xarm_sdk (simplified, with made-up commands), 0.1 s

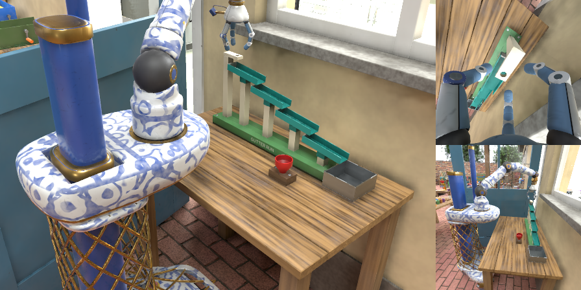R 580 262 341, 2 1 -100, 100 1 2, 63, tips 0 -40 147, 34 20 147, -34 20 147. Base. Camera -510 -922 800, 57 67 -48, 77 -64 1
arm.set_servo_cartesian([580.1, 262.2, 341.4, 179.1, -0.3, 90.7])
arm.set_gripper_position(379)
arm.move_thumb(0.0, -40.1, 146.7)
arm.move_index(34.3, 19.7, 146.7)
arm.move_middle(-34.1, 19.7, 146.8)
base.move(0.0, 0.0, 0.0)

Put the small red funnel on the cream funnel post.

arm.set_servo_cartesian([570.4, 213.8, 347.0, 177.7, 0.3, 95.7])
arm.set_gripper_position(476)
arm.move_thumb(0.0, -47.8, 146.7)
arm.move_index(41.5, 23.8, 146.7)
arm.move_middle(-41.2, 23.7, 146.7)
base.move(0.0, -0.1, 0.0)
